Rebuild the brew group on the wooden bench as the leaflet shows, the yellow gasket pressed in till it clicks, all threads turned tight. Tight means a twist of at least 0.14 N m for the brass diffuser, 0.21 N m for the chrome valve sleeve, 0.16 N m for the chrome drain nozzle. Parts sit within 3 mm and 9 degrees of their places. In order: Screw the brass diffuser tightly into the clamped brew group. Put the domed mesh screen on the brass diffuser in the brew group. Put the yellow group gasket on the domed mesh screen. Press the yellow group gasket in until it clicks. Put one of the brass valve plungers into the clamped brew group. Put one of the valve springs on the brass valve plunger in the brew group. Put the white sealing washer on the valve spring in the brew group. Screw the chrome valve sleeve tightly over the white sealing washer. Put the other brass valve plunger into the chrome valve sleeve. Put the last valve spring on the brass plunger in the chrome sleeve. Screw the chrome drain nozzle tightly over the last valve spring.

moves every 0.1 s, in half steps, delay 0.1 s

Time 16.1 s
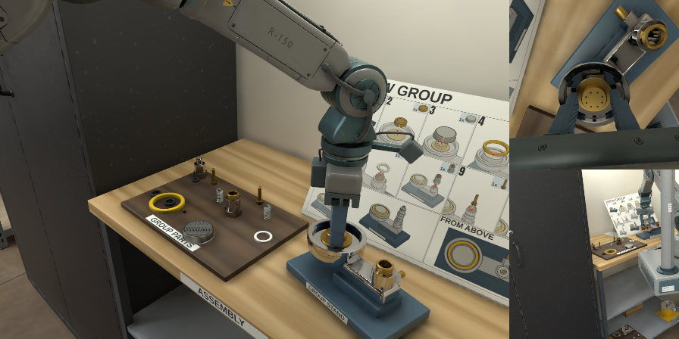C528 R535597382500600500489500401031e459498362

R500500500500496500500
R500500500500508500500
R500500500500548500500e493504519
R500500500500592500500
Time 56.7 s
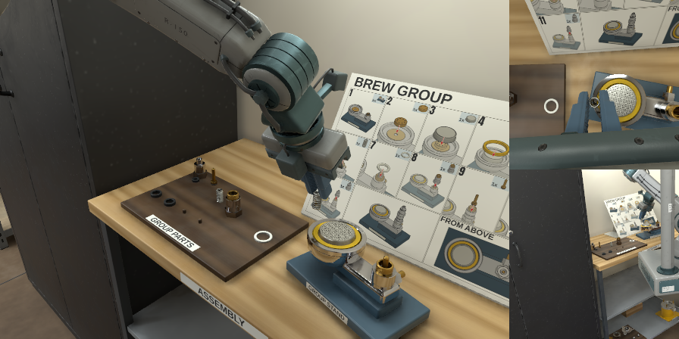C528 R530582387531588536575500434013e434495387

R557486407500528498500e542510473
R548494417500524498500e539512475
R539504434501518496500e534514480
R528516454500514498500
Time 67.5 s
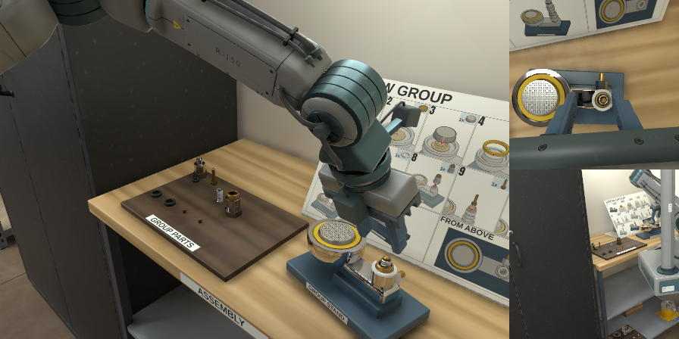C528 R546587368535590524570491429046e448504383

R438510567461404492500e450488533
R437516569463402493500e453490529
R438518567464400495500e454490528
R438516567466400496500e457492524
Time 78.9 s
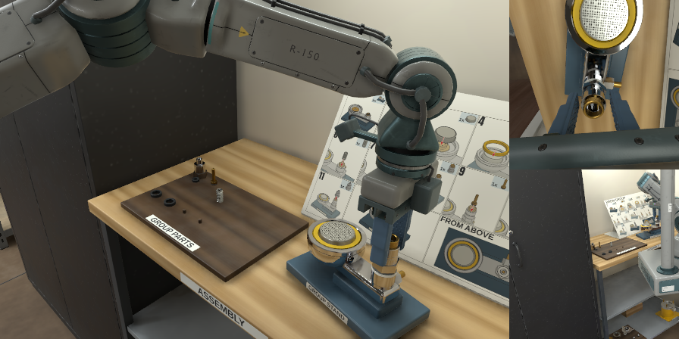C528 R548591363501600500561500579038e462515373

R500498498500382500500
R498500500500382500500e504484484
R500500500500382502500
R500500502500380502500
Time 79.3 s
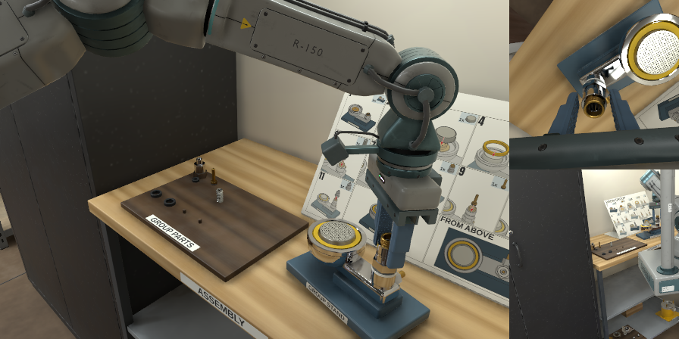C528 R548591363501600500478500598038e463511369

R500498500502380500500e505486481
R500500498502382500500
R500502500500382502500
R500500500500380500500
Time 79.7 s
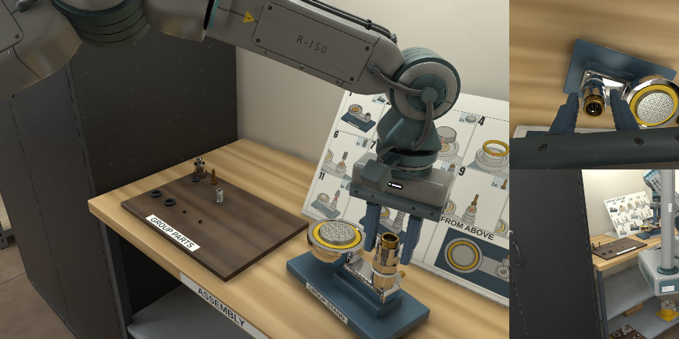C528 R548591363500600500411500546038e464508365

R500498500500380500500e503486480
R498500500500382500500
R500500500500382500500
R500500498501382502500e504492476
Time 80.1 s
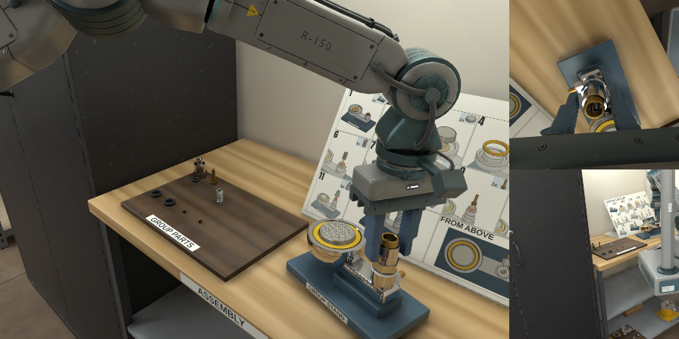C528 R548591363500600500408500461038e465505360

R500500498501382502500
R500502502500388500462
R500498500500428500500
R500498500
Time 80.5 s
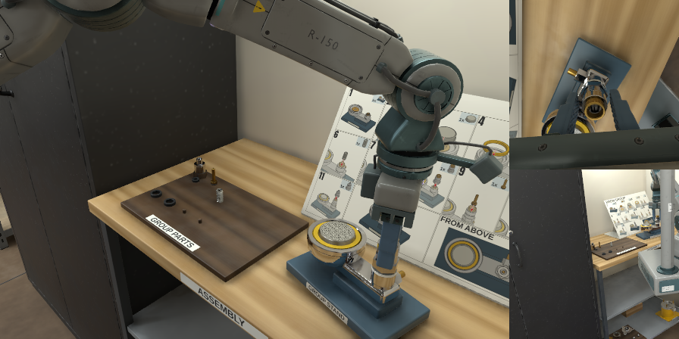C528 R548591363500600500468500405028e466503355

R500498500500496500500
R500498500500508500500
R500498500500550500500
R500498500500594498500e494506525
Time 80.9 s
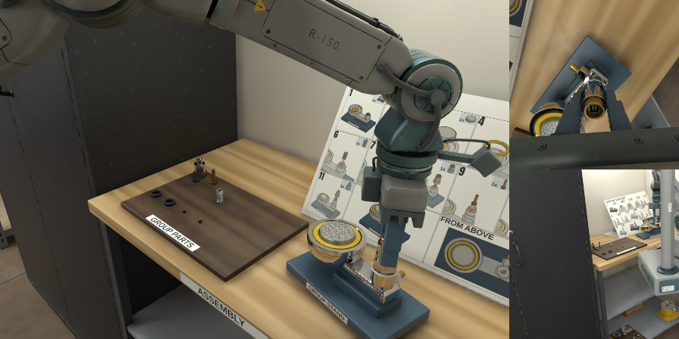C528 R548591363500600500478500402028e466503354

R500498500499614498500
R500498500498618500500
R500498500498618500500
R500498500499620498500e495512528
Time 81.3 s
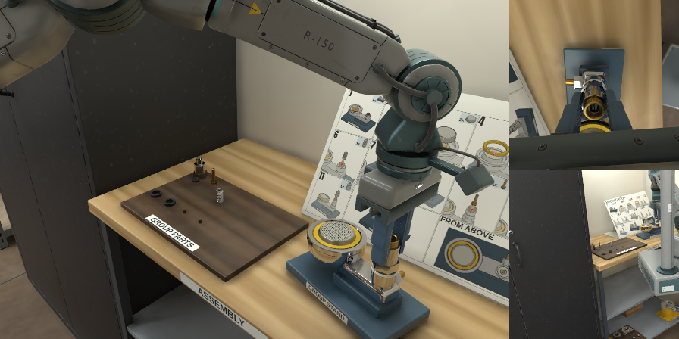C528 R548591363500600500417500444028e465505359

R500498500499620498500
R500498500498618500500
R500498500499618498500e497516528
R500498500499620498500
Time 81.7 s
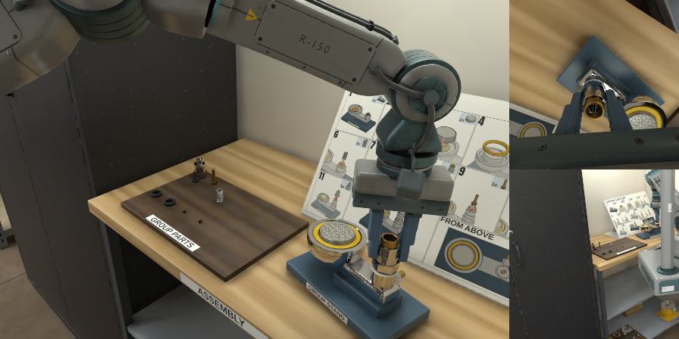C528 R548591363500600500404500528028e464507364

R500496500499620498500
R502496500499618498500
R502496500498618500500e497520522
R502496500498620500500
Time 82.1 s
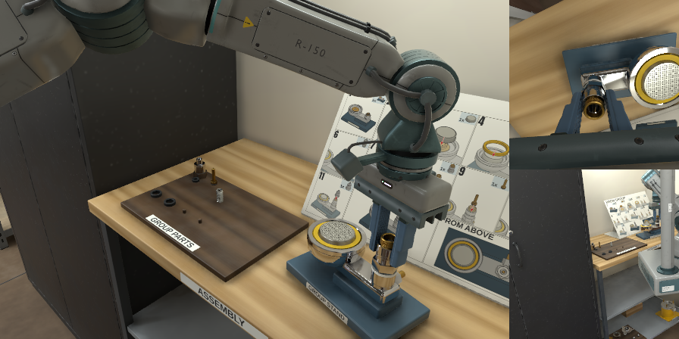C528 R548592363500600500459499591028e463510368

R502496500499620498500
R502496500499618498500
R502496500498618500500e498520518
R502496500498620500500
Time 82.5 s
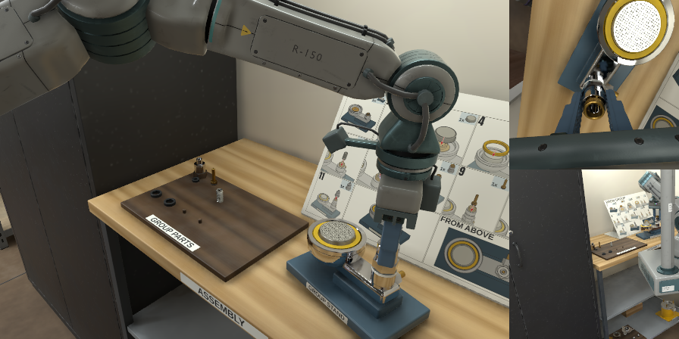C528 R548592363500600501544499590028e463514372

R502496500498620500500
R502496500498620500500e498522516
R502496500498618500500
R502496500498618500500
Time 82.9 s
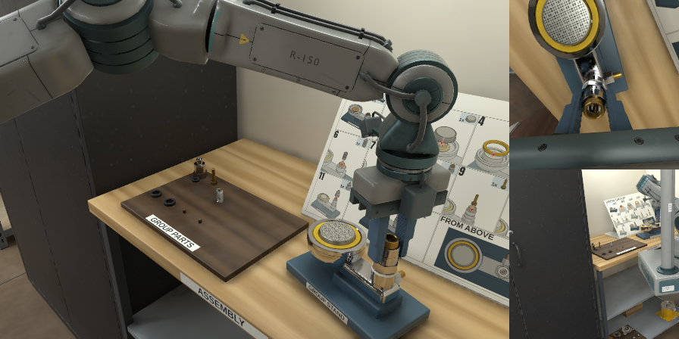C528 R548592363500600501597500524028e462518375

R502496500498620500500
R502496500499612498510e499516512
R502496500499570498500
R500496500500526500500
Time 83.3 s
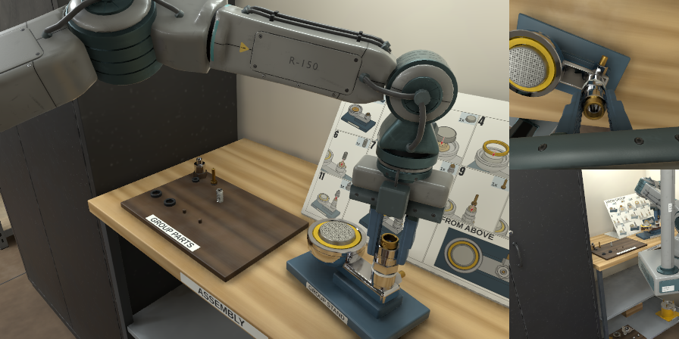C528 R548592363500600500582500443030e462522378

hold
R500502498500500500500
hold
hold
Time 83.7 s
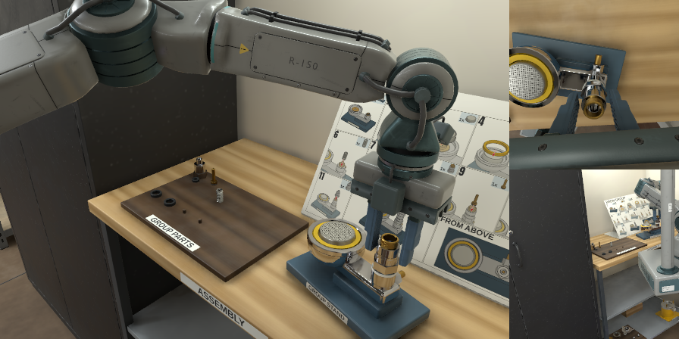C528 R548591363500600500575500433038e462522378

hold
R498500500500452500500
R498500500500404500500
R500498498500382500500e500486492
